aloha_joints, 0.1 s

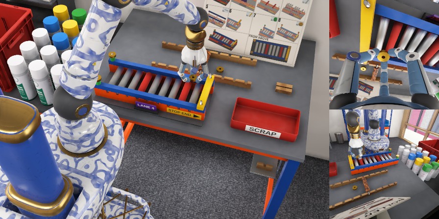R joints 28 27 -6 106 4 48 -115, 434 -243 120, 0 0 -100, 19 98 0, 24, tips 0 -20 146, 16 10 145, -17 10 146. Torso joints 538. Base. Camera -529 -518 1077, 61 25 -75, 36 -93 -1
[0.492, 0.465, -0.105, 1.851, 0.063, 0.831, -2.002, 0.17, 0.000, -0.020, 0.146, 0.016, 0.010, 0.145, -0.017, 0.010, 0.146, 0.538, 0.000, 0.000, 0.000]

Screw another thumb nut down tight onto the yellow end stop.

[0.656, 0.421, -0.031, 1.896, 0.008, 0.833, -2.453, 0.06, 0.000, -0.013, 0.143, 0.007, 0.004, 0.141, -0.009, 0.005, 0.142, 0.538, 0.000, 0.000, 0.000]
